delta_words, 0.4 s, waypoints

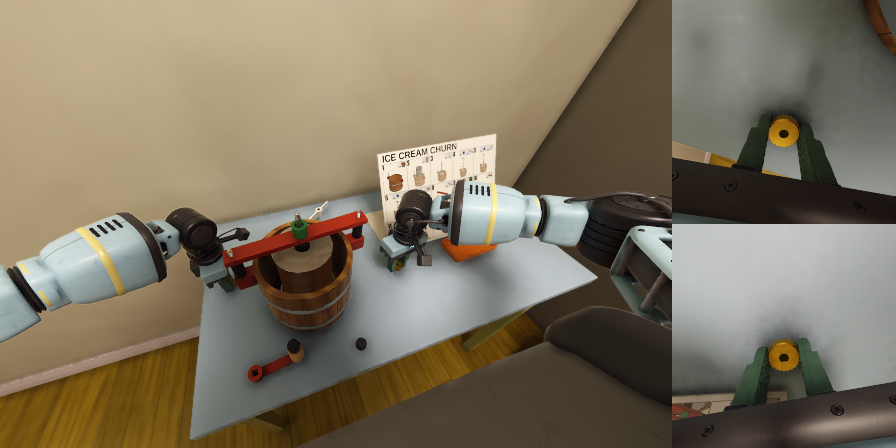R 174 535 371, 1 100 1, -89 1 -46, 29. L -290 533 314, 0 100 1, 46 0 -89, 29. Base. Head -18 45. Camera 549, 0 71 71, 100 0 0

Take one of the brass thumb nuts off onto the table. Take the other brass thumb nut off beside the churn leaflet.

R down 4 tipaway 0 open 17 L down 2 tipnear 1 open 17 B500500500
